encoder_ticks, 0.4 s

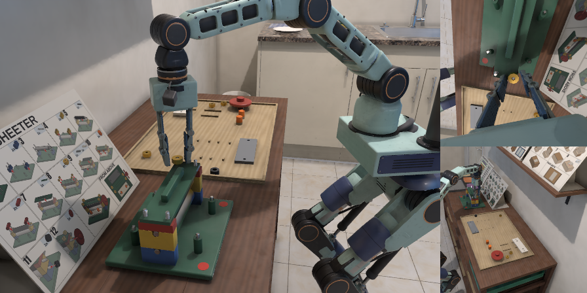R joints -17 48 8 52 -6 80 102, 631 226 144, 1 0 -100, 98 20 1, 37. Torso joints 240. Base. Camera 606 1027 548, -9 -90 -44, -100 10 -1
1856,2596,2144,2639,1976,2957,3210,37,240,0,0,2048

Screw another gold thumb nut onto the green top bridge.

1860,2580,2143,2626,1978,2985,3203,37,240,0,0,2048
